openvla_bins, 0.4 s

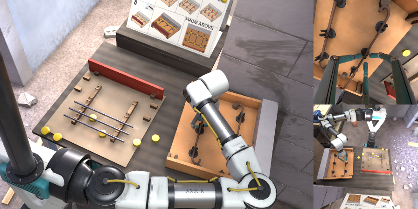R 174 74 1372, -3 48 88, -95 -28 12, 25, tips 0 -19 200, 16 9 199, -16 9 199. Base. Camera 1243, 6 -57 -82

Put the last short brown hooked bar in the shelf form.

138 101 148 128 128 128 36 128 128 128 128 128 128 128 128 128 128 128 128
